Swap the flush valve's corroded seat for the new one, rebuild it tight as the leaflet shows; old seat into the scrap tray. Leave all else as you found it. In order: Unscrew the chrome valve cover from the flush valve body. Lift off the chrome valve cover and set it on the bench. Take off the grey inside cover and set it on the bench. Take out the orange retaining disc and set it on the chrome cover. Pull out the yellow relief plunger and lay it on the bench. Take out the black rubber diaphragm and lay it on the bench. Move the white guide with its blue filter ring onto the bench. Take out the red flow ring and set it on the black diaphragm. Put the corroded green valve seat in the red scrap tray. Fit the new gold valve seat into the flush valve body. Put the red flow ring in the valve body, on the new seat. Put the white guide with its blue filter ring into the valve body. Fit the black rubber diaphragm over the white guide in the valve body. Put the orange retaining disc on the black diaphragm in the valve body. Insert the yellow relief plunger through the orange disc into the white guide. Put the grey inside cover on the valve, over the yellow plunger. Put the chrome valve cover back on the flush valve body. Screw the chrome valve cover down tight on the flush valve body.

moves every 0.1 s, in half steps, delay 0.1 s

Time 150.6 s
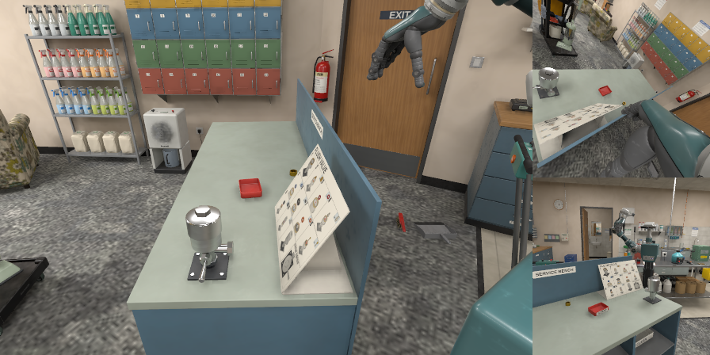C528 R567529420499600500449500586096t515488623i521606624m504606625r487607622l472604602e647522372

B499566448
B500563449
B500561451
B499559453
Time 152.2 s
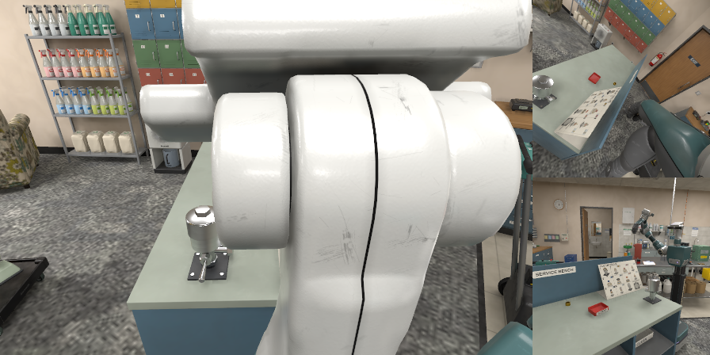C528 R547529384499600500494500600096t515488623i521606624m504606625r487607622l472604602e598522307

B499518486
B499514488
B499511491
B499507495
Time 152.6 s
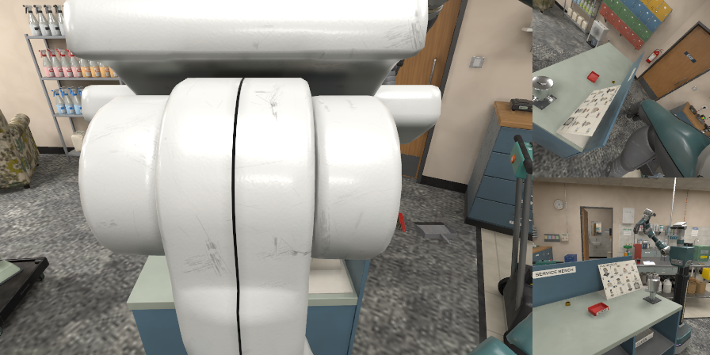C528 R544529381499600500498500600096t515488623i521606624m504606625r487607622l472604602e593522303

hold
hold
hold
B500501499
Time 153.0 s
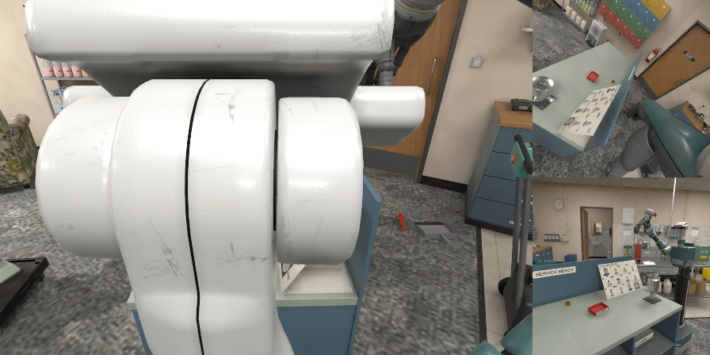C528 R544529381499600500498500600096t515488623i521606624m504606625r487607622l472604602e593522302

B500504497
B499508494
B498512490
B498517486
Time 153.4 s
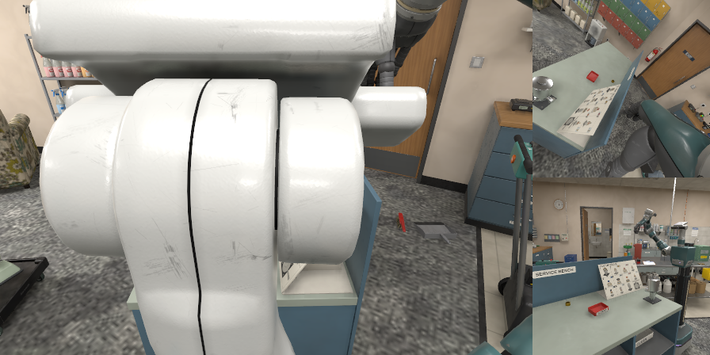C528 R543529380499600500499500600096t515488623i521606624m504606625r487607622l472604602e590522300

B498522482
B497526478
B496530475
B496534472
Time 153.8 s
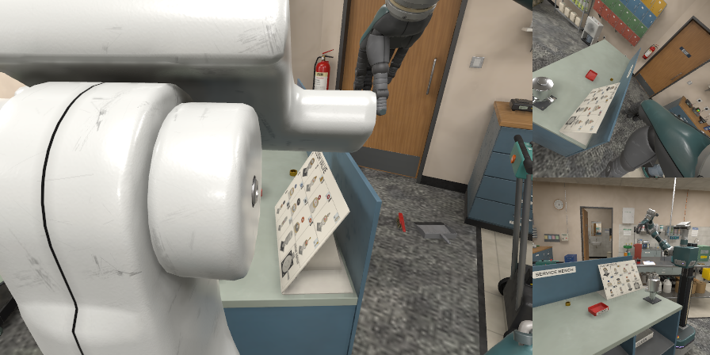C528 R540529376499600500505500600096t515488623i521606624m504606625r487607622l472604602e581522293

B496538468
B496542465
B496546462
B496550459
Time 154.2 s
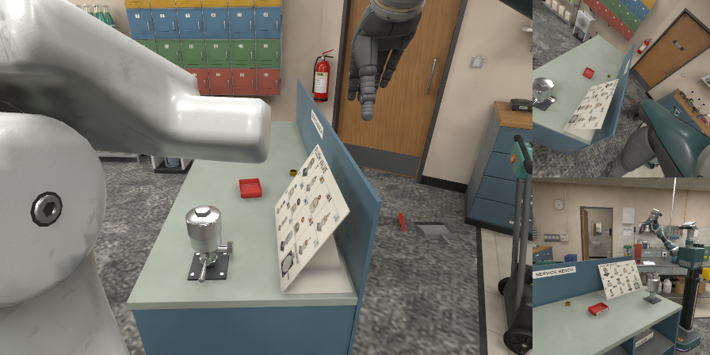C528 R534529369499600500515500599096t515488623i521606624m504606625r487607622l472604602e566522282

B496553456
B495556453
B495559451
B495561449
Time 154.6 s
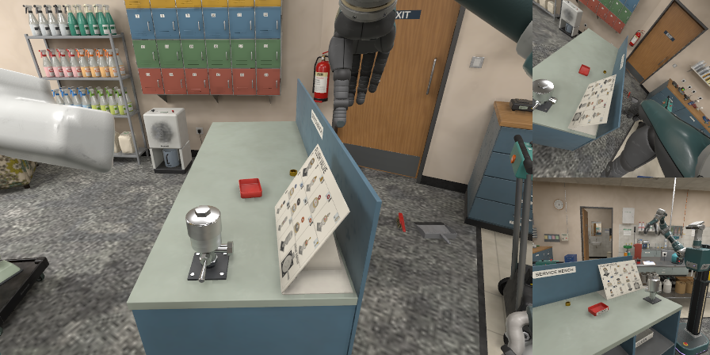C528 R524529361499600500528500596096t515488623i521606624m504606625r487607622l472604602e544522270

B495564447
B494567445
B494569443
B495570441
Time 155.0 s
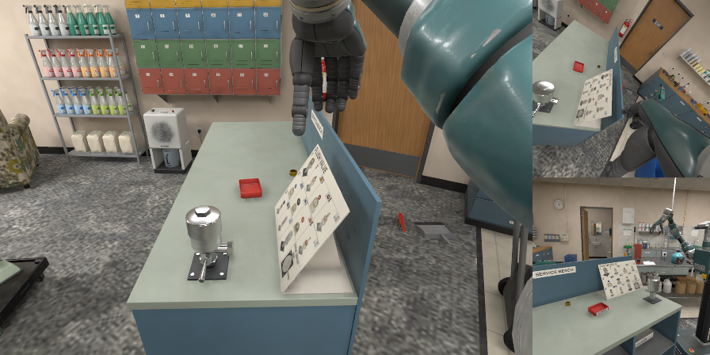C528 R511529353499600500543500590096t515488623i521606624m504606625r487607622l472604602e516522260

B495572440
B495573439
B495574438
B495575437
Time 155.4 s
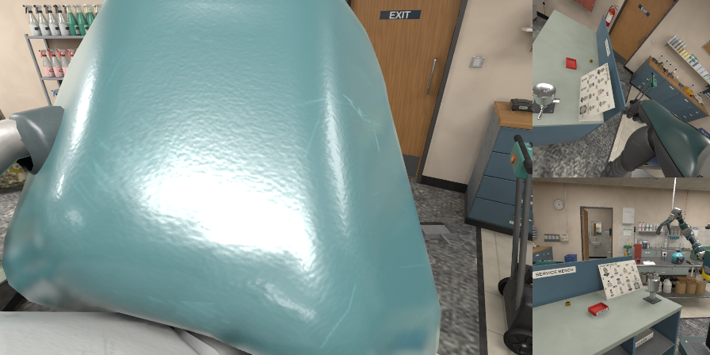C528 R496529347499600500559500581096t515488623i521606624m504606625r487607622l472604602e483522255

B494576437
B494576437
B494576437
B495575437
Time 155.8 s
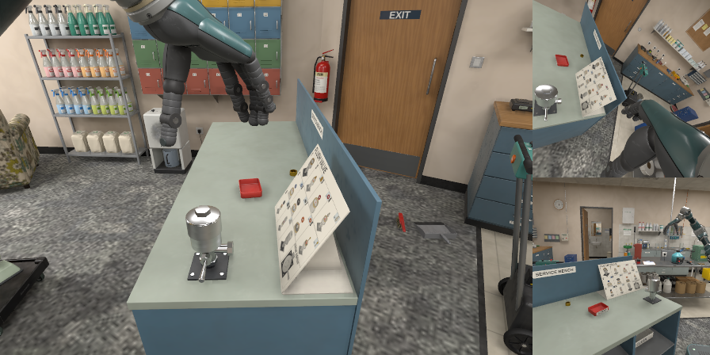C528 R478529343500600501573500568096t515488623i521606624m504606625r487607622l472604602e449522256

B495575438
B495574439
B494572440
B495571441
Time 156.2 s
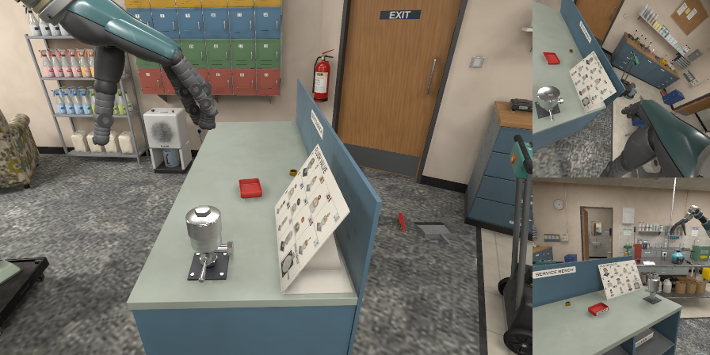C528 R461529344500600501585500553096t515488623i521606624m504606625r487607622l472604602e416522263

B495569442
B495567443
B494565446
B495563448
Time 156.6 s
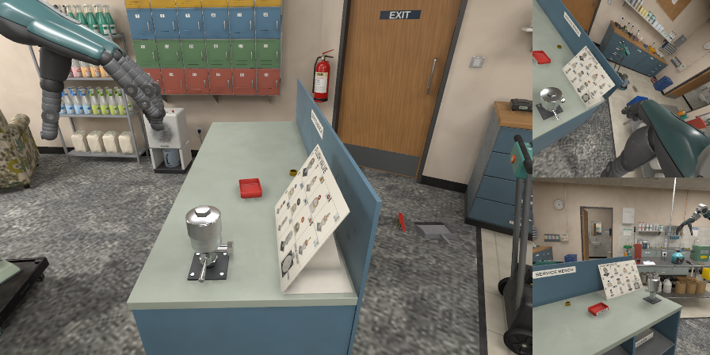C528 R446529346500600501592500538096t515488623i521606624m504606625r487607622l472604602e387522274

B495560450
B495557452
B495554455
B495551458
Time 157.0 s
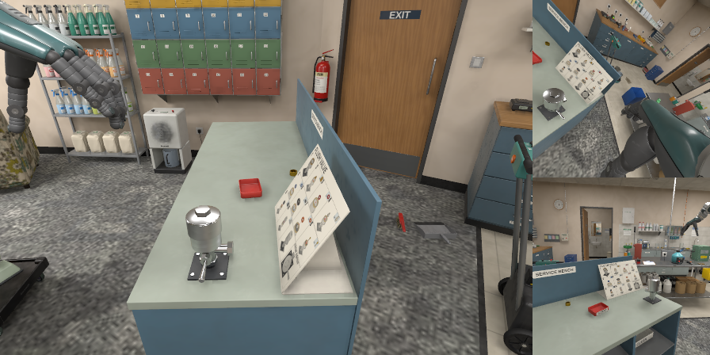C528 R433529351500600501597500524096t515488623i521606624m504606625r487607622l472604602e365522288

B495547461
B496543464
B496540467
B496536470
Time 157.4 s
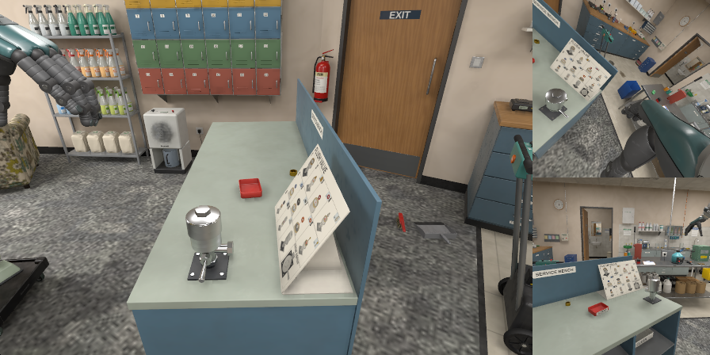C528 R423529356500600501599500513096t515488623i521606624m504606625r487607622l472604602e349522300

B497531474
B497527477
B497523481
B498519484
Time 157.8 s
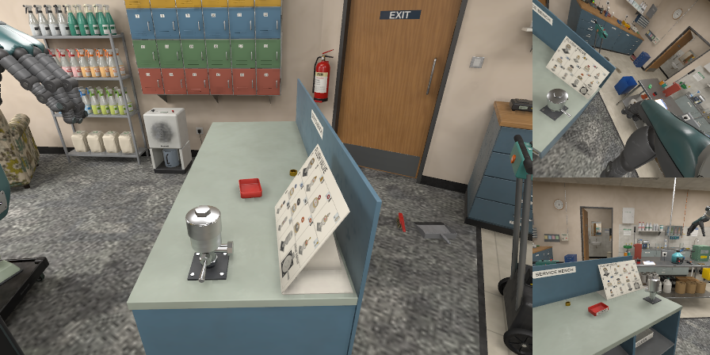C528 R418529359500600501600500505096t515488623i521606624m504606625r487607622l472604602e340522309

B499514488
B499509492
B499505496
hold
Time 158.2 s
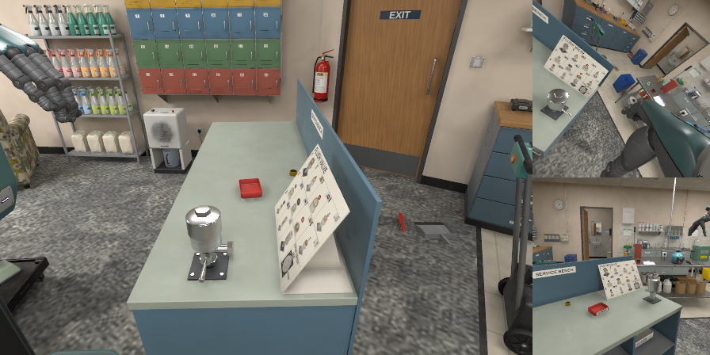C528 R415529361500600501600500502096t515488623i521606624m504606625r487607622l472604602e337522312

hold
hold
hold
hold
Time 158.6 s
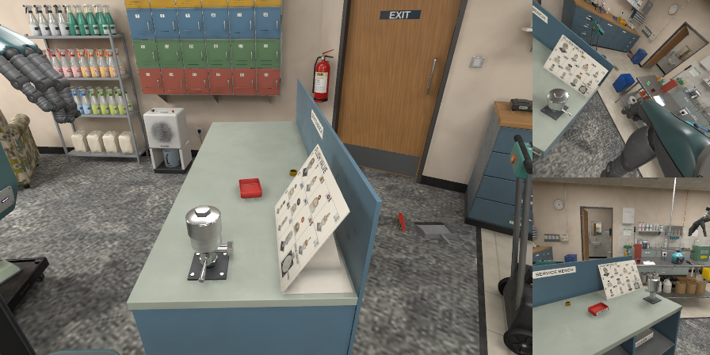C528 R415529361500600501600500502096t515488623i521606624m504606625r487607622l472604602e337522313

B501503500
B504510500
B508521499
B512532499
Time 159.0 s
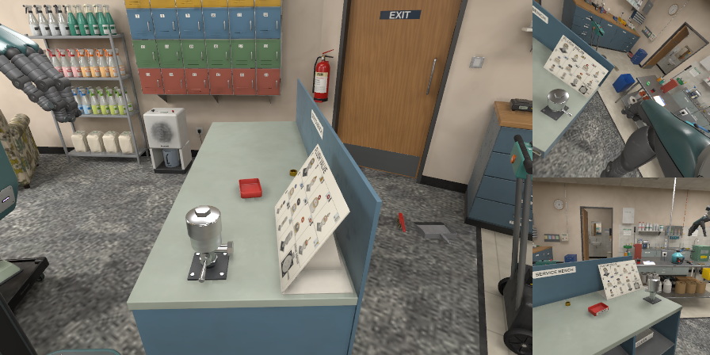C528 R416529363500600501600500502096t515488623i521606624m504606625r487607622l472604602e338522317

B515542499
B518550499
B520556498
B522560498
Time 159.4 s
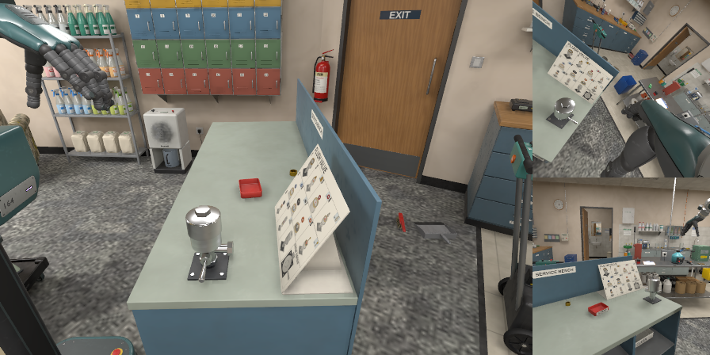C528 R423529383500600501600500501096t515488623i521606624m504606625r487607622l472604602e345522338

B523562498
B523561498
B521559498
B520555499
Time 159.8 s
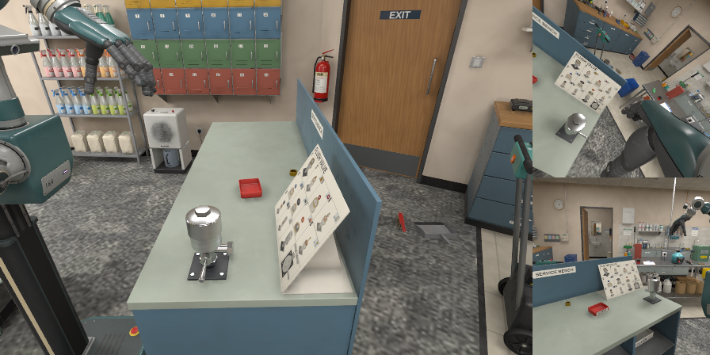C528 R432529408500600500600500501096t515488623i521606624m504606625r487607622l472604602e354522363

B518549499
B515540499
B511531499
B508521499
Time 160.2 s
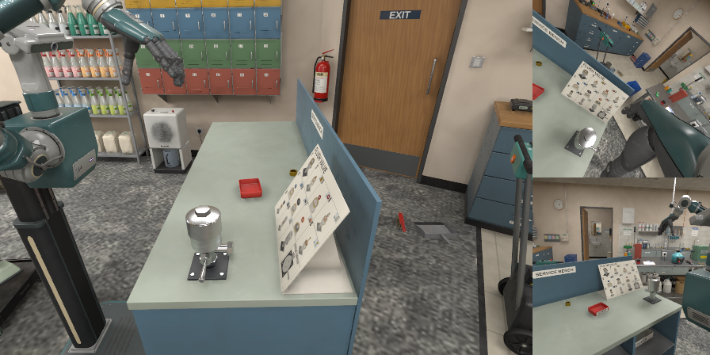C528 R439529428500600500600500500096t515488623i521606624m504606625r487607622l472604602e360523381

B504510499
hold
hold
hold
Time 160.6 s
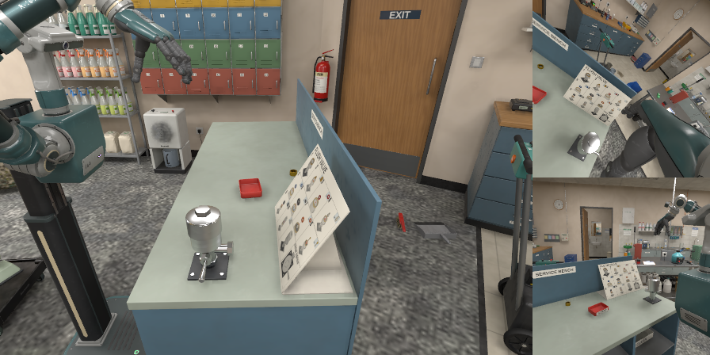C528 R440529431500600501600500500096t515488623i521606624m504606625r487607622l472604602e361523384

hold
hold
hold
hold
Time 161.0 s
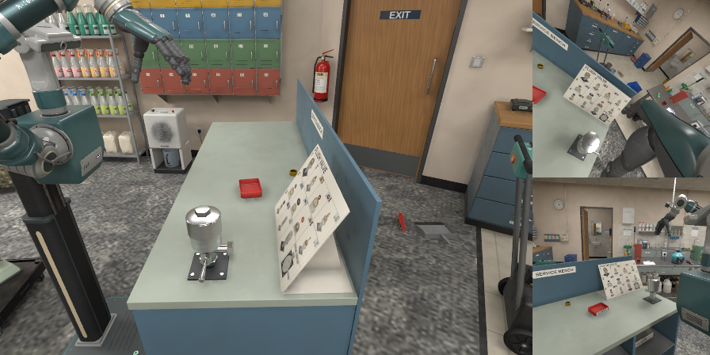C528 R441529432500600501600500500096t515488623i521606624m504606625r487607622l472604602e361522384

hold
Ri500501500
Rt500495498i500506497m500503498r500501500
Rt499488494i500512494m500510494r500506497l500503498
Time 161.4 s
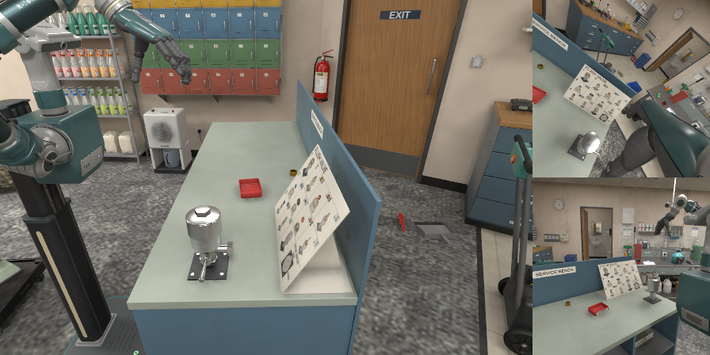C528 R440529431500600501600500500096t515488623i521606624m504606625r487607622l472604602e361522384

Rt499481489i500519488m500518489r500510494l500507495
Rt500481486i500520486m500518487r500519487l498515488
Ri500513489m500510491r500514489l498516486
Ri500507492m500507493
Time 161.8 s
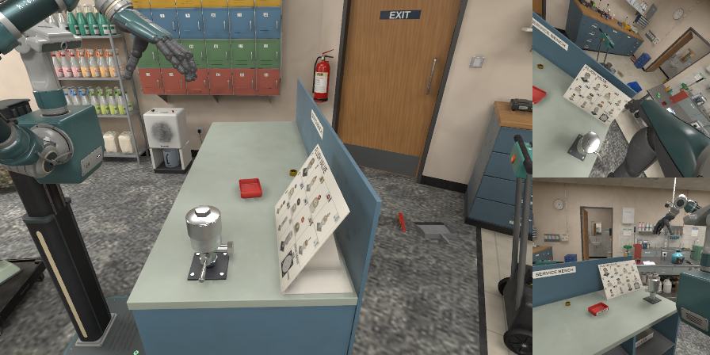C528 R441529431500600501600500500096t515467610i521625612m504625613r487622612l471615595e361522384

Rt500498497r500507494
Rr500505496l499504495
hold
R498500501
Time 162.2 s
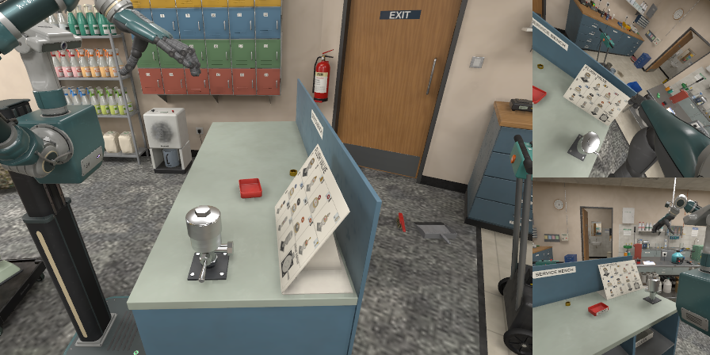C528 R441529431500600501600500500096t515464606i521629607m504630608r487630605l470623585e361522384

R499502494500504500500
R497506483503508501500
R496508472504510502500
R495512464504512502500e482510485
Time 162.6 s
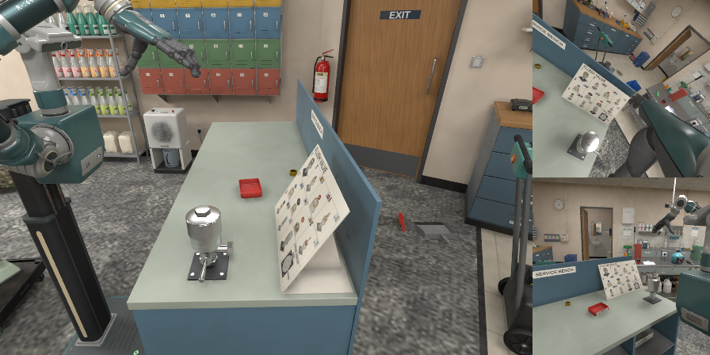C528 R441530429499600502600501496096t515464606i521629607m504630608r487631605l469624584e360524382

R497516455505516501500e477512481
R496522449508518502500e477518476
R494528441509522504500e476522475
R493534435510524506500e472526472
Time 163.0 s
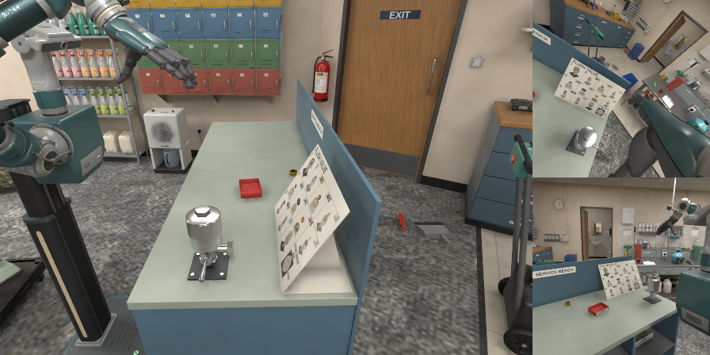C528 R440534418498600507599503484096t515464606i521629607m504630608r487631605l469624584e355527378

R490540430511524507500e471530470
R488548426514526508500e469534467
R485556426514528508500e469540467
R483566427517530509500e471546466
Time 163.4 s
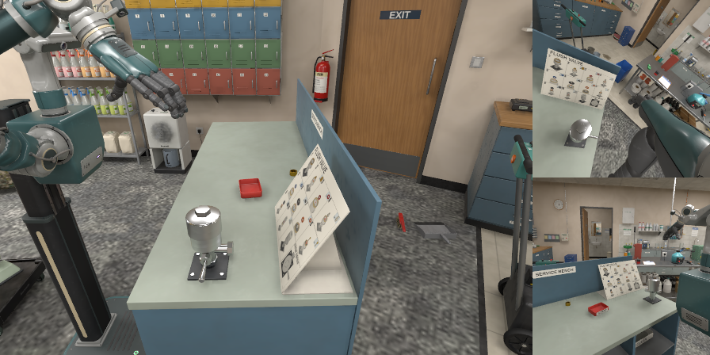C528 R438544402495598518593511466096t515464606i521629607m504630608r487631605l469624584e349534371

R482576429519530512500e471552466
R482586432520528514500e474556467
R480596442520526514500e474562467
R479602452522526515500e478566469
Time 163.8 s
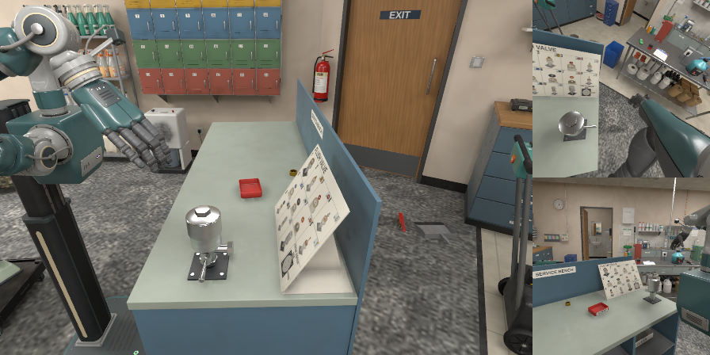C528 R434562387492594534582525449096t515464606i521629607m504630608r487631605l469624584e343546364

R479606464523524517500e481570472
R482606473521520516500e488572475
R486602487518516515500e492572479
R490592499516512512500e497570483
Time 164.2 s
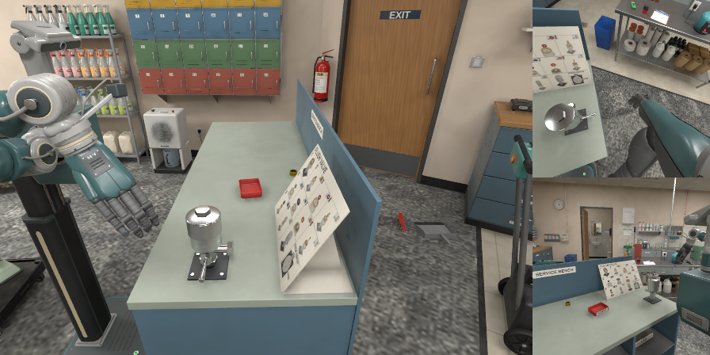C528 R430585379489585551569544442096t515464606i521629607m504630608r487631605l469624584e340561359

R495578507513508506500e502566487
R501562513508502502500e504560491
R507546519e508552493
R511534524501496497500e517546493
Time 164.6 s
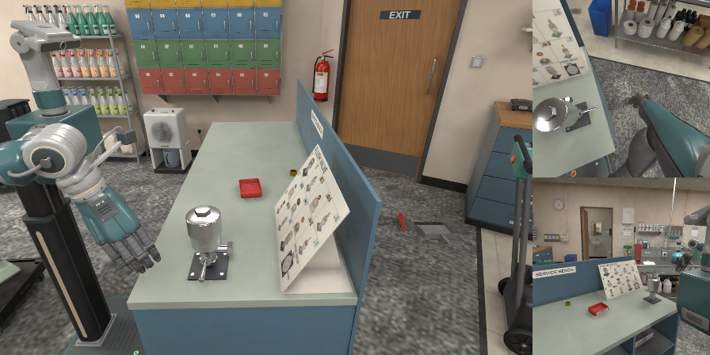C528 R430601381488580559564552444096t515464606i521629607m504630608r487631605l469624584e340574357

R517528529500494496500e520540498
R522522534499492494500e523532500
R525518539497490495500
R527512542494490494500
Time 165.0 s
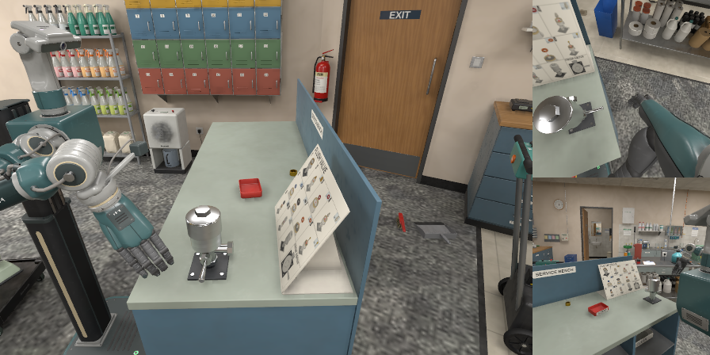C528 R434607387487580558568549447096t515464606i521629607m504630608r487631605l469624584e347583357

R527508547493488492500e537522504
R526502550492486491500e529490502
R527496551491486492500
R527494551489488493500e540492505
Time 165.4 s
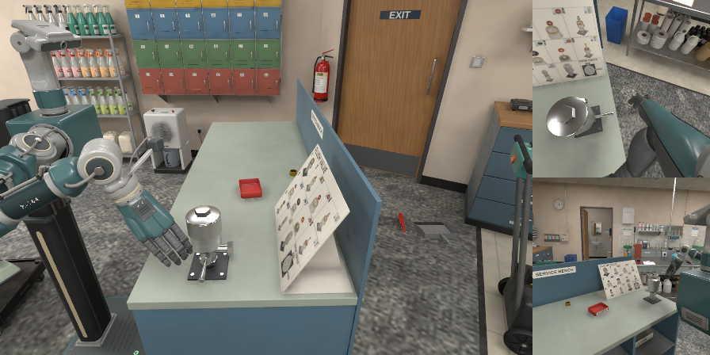C528 R441609396486584552576543451096t515464606i521629607m504630608r487631605l469624584e356587358

R527494551488488491500e533474504
R524486551487486489500e534474506
R520486551485486490500e537480509
R518486547483488491500
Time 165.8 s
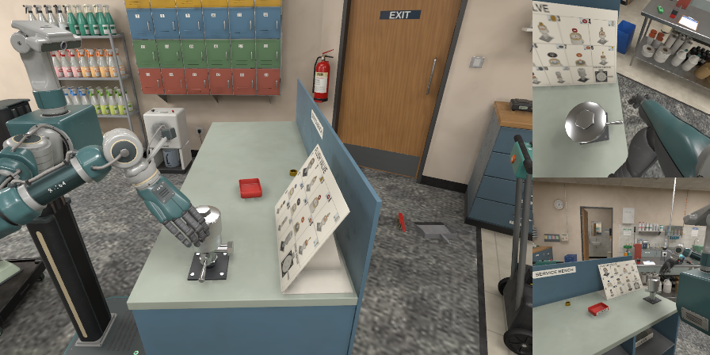C528 R447608406487589543583534455096t515464606i521629607m504630608r487631605l469624584e364582360

R516484544483488491500
R514484540483488491500
R512482537482490492500
R510482533482490492500
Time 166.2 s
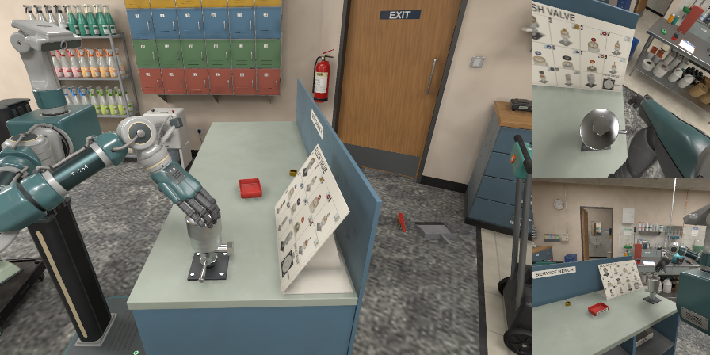C528 R451605414489595530588523459096t515464606i521629607m504630608r487631605l469624584e373581363

R508484530483492491500
R508484526483492491500
R505484520484494493500
R503484517484496493500
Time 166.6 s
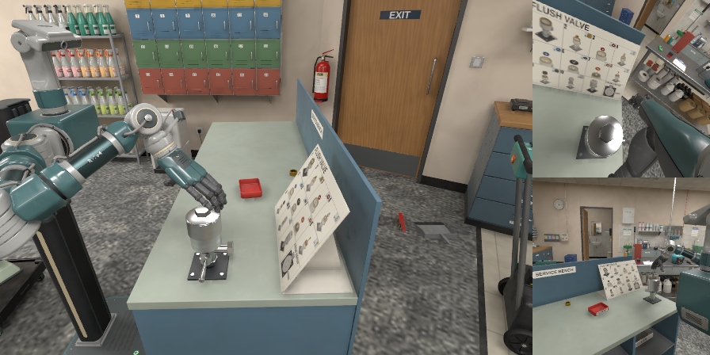C528 R454601420493598517592513463096t515464606i521629607m504630608r487631605l469624584e380580366

R504484514484496493500
R503486512485496495500e493442500
R502488511488496495500e464370498
R499486505491498496500e464390498
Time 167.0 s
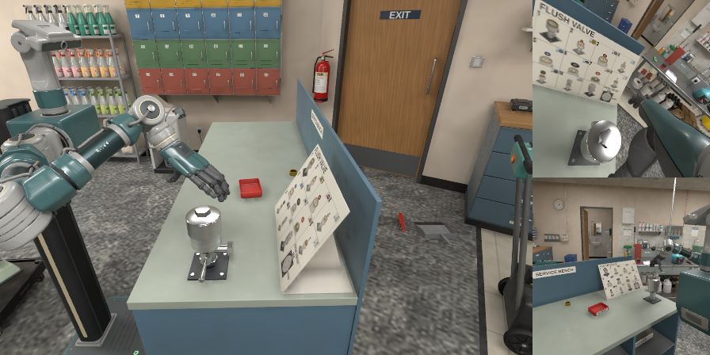C528 R455599422497600506593505465096t515464606i521629607m504630608r487631605l469624584e380569368

R498488504493500495500e480438502
R499492503494500497500e495478503
hold
R499496503497500499500
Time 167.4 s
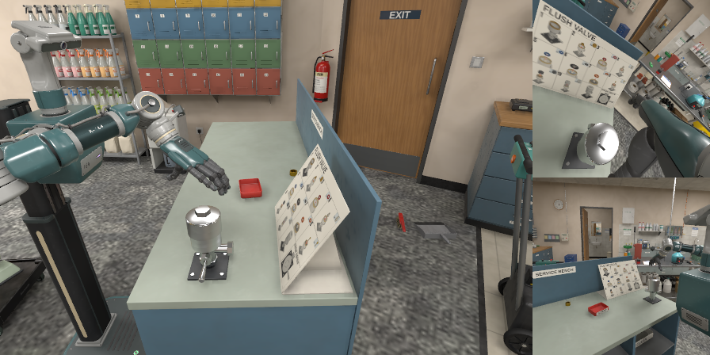C528 R455597422499600501594501465096t515464606i521629607m504630608r487631605l469624584e378560369

R497496502499500498500
hold
hold
R499500503
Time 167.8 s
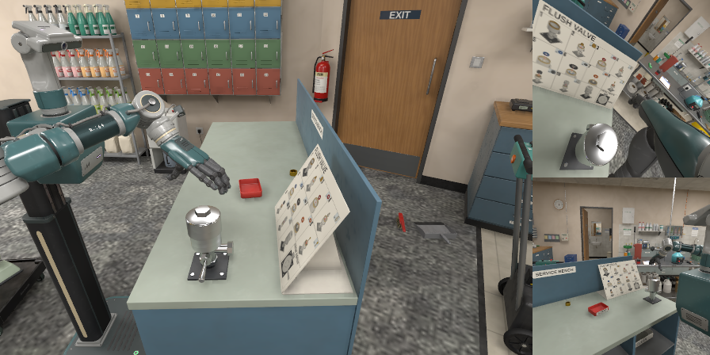C528 R455596422500600500594500465096t515464606i521629607m504630608r487631605l469624584e378560369

hold
hold
R496498505
hold
hold
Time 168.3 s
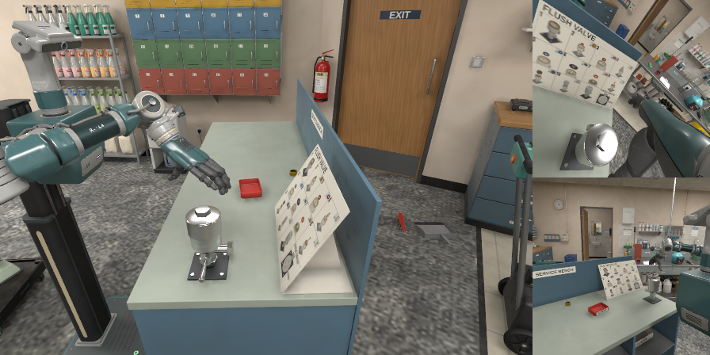C528 R455597422500600500594500465096t515464606i521629607m504630608r487631605l469624584e378560369

Rt500500501i500500501m500500501l501499501
R497504502500502500500t500506506i500494506m500494506r500494505l502494507
R497512502500506500500t500512510i500488510m500489510r500488510l502490510
R498524501500514500500t500512509i500487510m500488510r500488510l501489511
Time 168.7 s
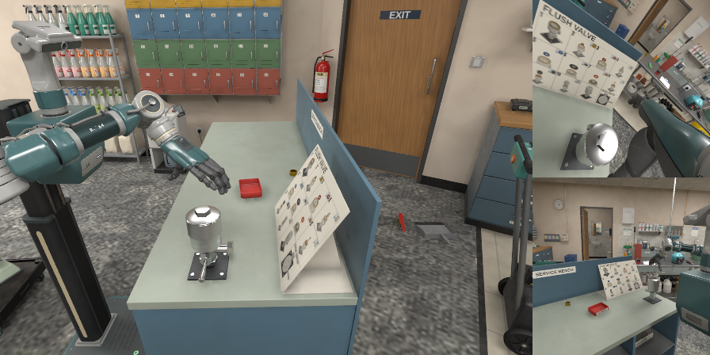C528 R455597422500600500593500464096t515467610i521626610m504627612r487627607l471620589e378560369

R501534502500520500500t500509506i500487509m500487509r500488509l501494505
R499542503500524500500t500505503i500495504m500494504r500494504l500496504
R499546503499526498500t500504502i500495503m500495503r500495503l500497502
R500548500499528498500t500504502
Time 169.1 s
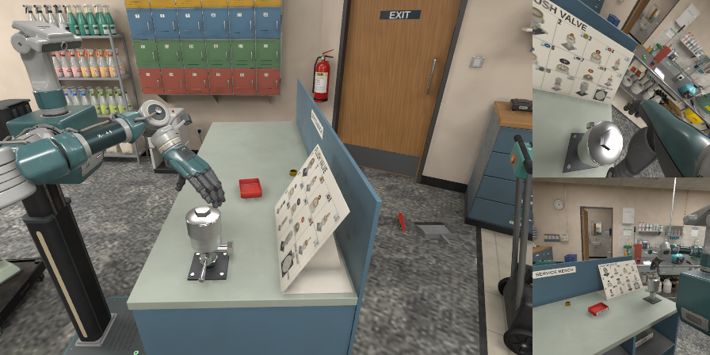C528 R456605422500600500587500450096t515478618i521614620m504614621r487614617l472611598e382562370

R500548500500528500500i500496502m500497501r500498501e520504511
R500544500500526500500t500505501i500493503m500495501
R500538500500522500500t500498499i501500500m500499500
R498528501500516500500t500500501i500502499m500501500
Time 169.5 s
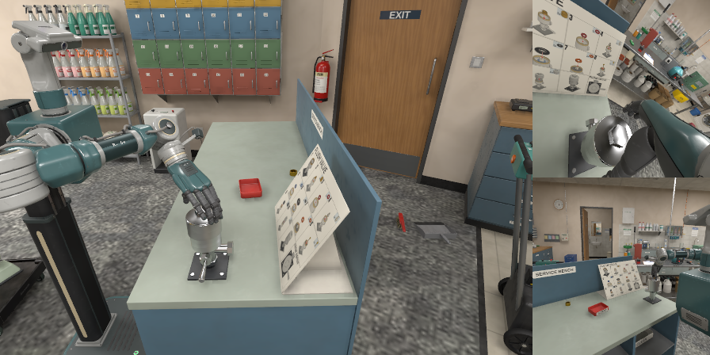C528 R456615422500600500575500434096t515484620i521607623m504609623r487612619l472609599e387563373

R498516501500514500500t500499500
R497506502500526500500
R498500504500546500500
R499498503500572500500e549486545
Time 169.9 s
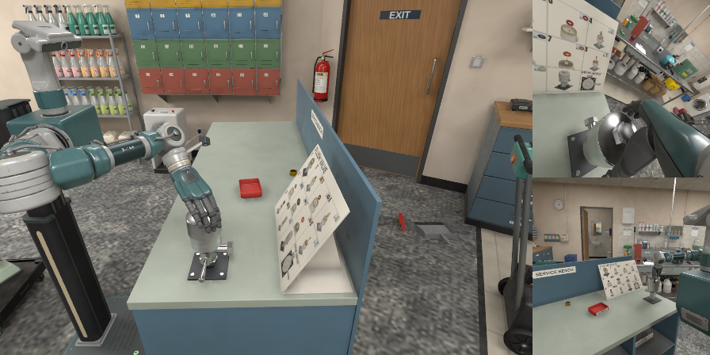C528 R456619422500600500562500421096t515483620i521611621m504611623r487612619l472609599e392564377

R499500503500592500500e553456564
R498500501498602501500e549432578
R497496499498606501500e542438577
R497496499498606501500e535458570
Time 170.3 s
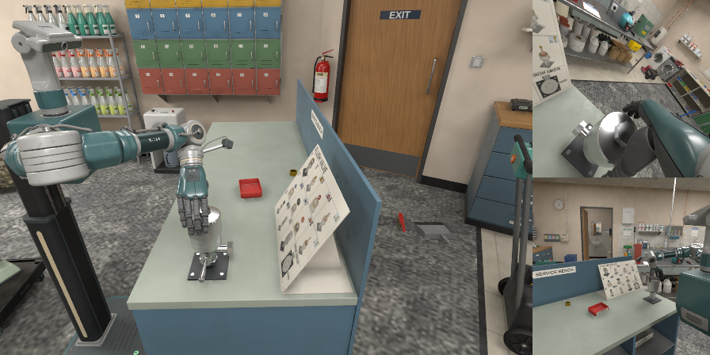C528 R456619422500600500498500400096t515483620i521611621m504611623r487612619l472609599e402552391

R497498499500602500500e529480555
R497498499500582500500e520490539
R498498501500558500500
R497498502499532498500e507498512
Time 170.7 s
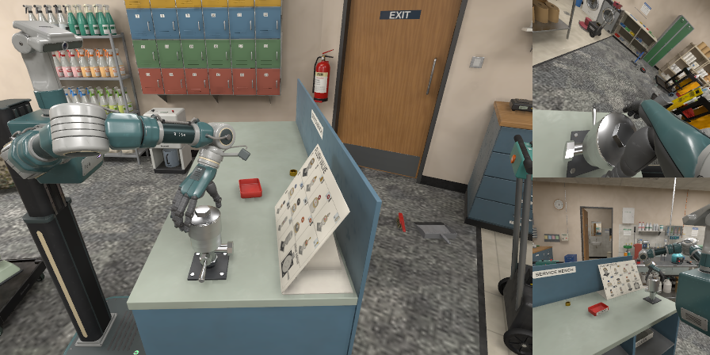C528 R456619422500600500436500423096t515483620i521611621m504611623r487612619l472609599e407549400

hold
hold
hold
R499498503500500500500t500502502i500497502m500497502r500497502l500497503
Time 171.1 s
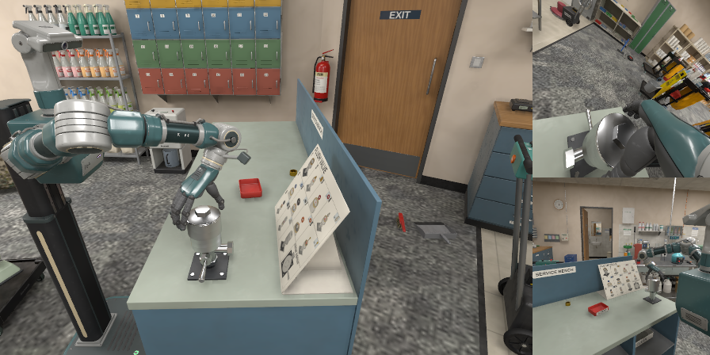C528 R456619422500600500429500430096t515483620i521611621m504611623r487612619l472609599e407549401

R500498504500502500500t500504503i500495503m500495503r500495503l500495504
Rt500505503i500494503m500495502r500495502
R499500503t500507503i500494503m500494501r500494501l500496503
Rt500506502i500495502m500495500r500495500l501497502
